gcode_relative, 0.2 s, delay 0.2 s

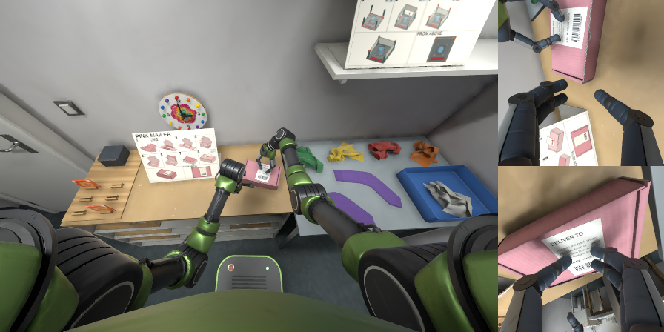R 619 -81 880, -37 11 -92, -52 -85 11, 27, tips 0 -22 144, 12 22 146, -12 22 147. L 512 49 940, 59 -15 -79, -77 19 -61, 40, tips 0 29 145, 12 -28 146, -12 -28 146. Base. Camera 103 1 1687, 55 1 -83, 1 -100 0

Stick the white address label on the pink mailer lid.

T1 G91 G1 X-15.8 Y5.1 Z-4.7 A0.0 B0.0 C0.0 S28.3
